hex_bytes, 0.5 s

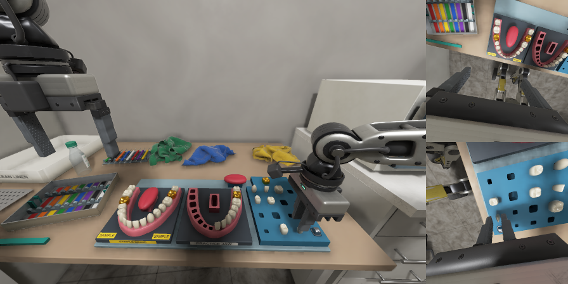R 212 319 228, -1 100 0, 0 0 100, 19. L -241 121 223, 0 100 0, 100 0 -1, 110. Base. Camera 394, 0 43 90, 100 0 0

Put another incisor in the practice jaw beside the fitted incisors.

7C38058698047F782AD36800800800800800800000800800800
